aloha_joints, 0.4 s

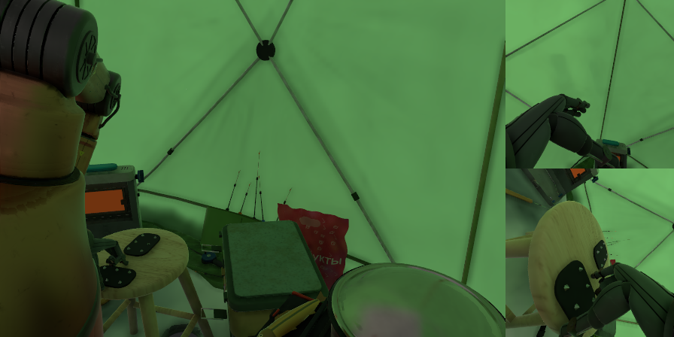R joints 22 96 3 104 48 -77 -26, 301 -238 458, -25 -28 -93, 72 -69 1, 60, tips 13 -11 103, 13 88 104, 5 37 62, -9 34 56. L joints -10 35 -1 130 -14 -61 40, 527 -7 952, 46 -76 -45, -87 -30 -39, 81, tips 13 10 103, 18 -89 104, 3 -89 105, -11 -90 102. Torso joints 12. Camera -533 -167 1024, 82 -45 -36, -48 -88 0
[-0.181, 0.612, -0.020, 2.274, -0.248, -1.058, 0.690, 1.00, 0.013, 0.010, 0.103, 0.018, -0.089, 0.104, 0.003, -0.089, 0.105, -0.011, -0.090, 0.102, 0.375, 1.678, 0.048, 1.821, 0.842, -1.345, -0.455, 0.75, 0.013, -0.011, 0.103, 0.013, 0.088, 0.104, 0.005, 0.037, 0.062, -0.009, 0.034, 0.056, 0.012]

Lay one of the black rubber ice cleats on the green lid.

[-0.181, 0.612, -0.020, 2.274, -0.248, -1.058, 0.690, 1.00, 0.013, 0.010, 0.103, 0.018, -0.089, 0.104, 0.003, -0.089, 0.105, -0.011, -0.090, 0.102, 0.374, 1.674, 0.049, 1.827, 0.843, -1.348, -0.453, 0.74, 0.013, -0.010, 0.103, 0.013, 0.089, 0.104, 0.005, 0.037, 0.062, -0.009, 0.034, 0.056, 0.012]
